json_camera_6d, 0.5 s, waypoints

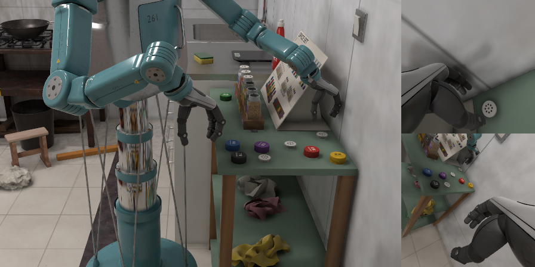R -5 8 1109, -2 91 41, 86 -20 47, 54, tips 15 12 124, 21 81 126, 4 81 125. L 414 -64 1594, -1 91 42, -95 12 -30, 55, tips 15 -12 125, 21 -82 125, 4 -82 125. Base. Camera 680, 1 -91 -41
{"right": {"position": [-0.005, 0.008, 1.109], "rotation": [-0.508, -0.365, 0.780, 0.861, -0.196, 0.469], "gripper": 0.054, "thumb": [0.015, 0.012, 0.124], "index": [0.021, 0.081, 0.126], "middle": [0.004, 0.081, 0.125]}, "left": {"position": [0.414, -0.064, 1.594], "rotation": [0.321, 0.401, -0.858, -0.947, 0.123, -0.297], "gripper": 0.055, "thumb": [0.015, -0.012, 0.125], "index": [0.021, -0.082, 0.125], "middle": [0.004, -0.082, 0.125]}, "base": [0.000, 0.000, 0.000]}

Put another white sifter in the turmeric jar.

{"right": {"position": [-0.006, 0.008, 1.109], "rotation": [-0.508, -0.365, 0.780, 0.861, -0.197, 0.469], "gripper": 0.054, "thumb": [0.015, 0.013, 0.124], "index": [0.021, 0.081, 0.126], "middle": [0.004, 0.081, 0.125]}, "left": {"position": [0.419, -0.029, 1.610], "rotation": [0.362, 0.392, -0.846, -0.932, 0.147, -0.331], "gripper": 0.056, "thumb": [0.015, -0.011, 0.124], "index": [0.021, -0.082, 0.125], "middle": [0.004, -0.082, 0.125]}, "base": [0.000, 0.000, 0.000]}
